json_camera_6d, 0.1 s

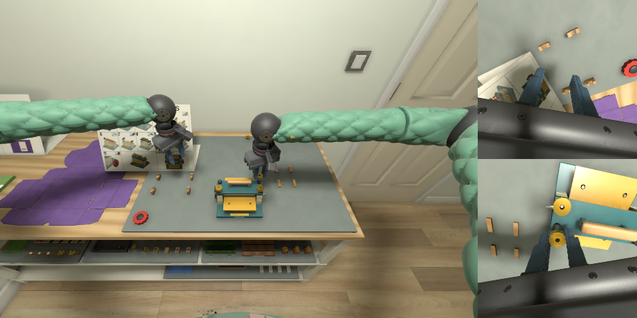R 77 59 674, 0 71 71, -92 28 -28, 24. L -239 -6 712, 0 71 71, -61 56 -56, 39. Base. Camera 669, 0 -71 -71
{"right": {"position": [0.077, 0.059, 0.674], "rotation": [0.395, 0.650, -0.649, -0.919, 0.278, -0.280], "gripper": 0.024}, "left": {"position": [-0.239, -0.006, 0.712], "rotation": [0.790, 0.434, -0.432, -0.613, 0.559, -0.559], "gripper": 0.039}, "base": [0.000, 0.000, 0.000]}

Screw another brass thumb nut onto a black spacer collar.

{"right": {"position": [0.078, 0.062, 0.676], "rotation": [0.395, 0.650, -0.649, -0.919, 0.278, -0.280], "gripper": 0.010}, "left": {"position": [-0.239, -0.006, 0.712], "rotation": [0.790, 0.434, -0.432, -0.613, 0.559, -0.559], "gripper": 0.039}, "base": [0.000, 0.000, 0.000]}
